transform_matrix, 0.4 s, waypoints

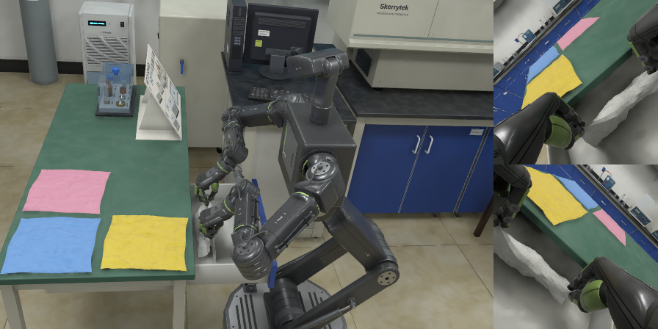R 349 -110 773, -1 0 -100, 99 13 -1, 0, tips 13 39 124, 23 49 125, 5 53 123, -10 43 56, -22 42 51. L 350 87 788, 0 -1 -100, -100 9 0, 0, tips 16 -37 124, 24 -47 125, 6 -43 124, -10 -43 56, -22 -42 51. Base. Camera 494 1369 1918, -16 -82 -55, -99 13 9
right matrix: -0.134 0.991 -0.008 0.349 0.991 0.134 0.002 -0.110 0.004 -0.008 -1.000 0.773; gripper: 0.000; thumb: 0.013 0.039 0.124; index: 0.023 0.049 0.125; middle: 0.005 0.053 0.123; ring: -0.010 0.043 0.056; little: -0.022 0.042 0.051
left matrix: -0.094 -0.996 0.003 0.350 -0.995 0.094 -0.011 0.087 0.011 -0.005 -1.000 0.788; gripper: 0.000; thumb: 0.016 -0.037 0.124; index: 0.024 -0.047 0.125; middle: 0.006 -0.043 0.124; ring: -0.010 -0.043 0.056; little: -0.022 -0.042 0.051
base: 0.000 0.000 0.000

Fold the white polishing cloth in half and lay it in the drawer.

right matrix: -0.132 0.991 -0.009 0.341 0.991 0.132 0.002 -0.109 0.003 -0.008 -1.000 0.768; thumb: 0.018 0.066 0.111; index: 0.019 0.034 0.119; middle: 0.005 0.045 0.119
left matrix: -0.094 -0.996 0.004 0.342 -0.996 0.094 -0.010 0.087 0.010 -0.005 -1.000 0.781; thumb: 0.019 -0.070 0.108; index: 0.018 -0.032 0.117; middle: 0.004 -0.031 0.115; little: -0.021 -0.041 0.051
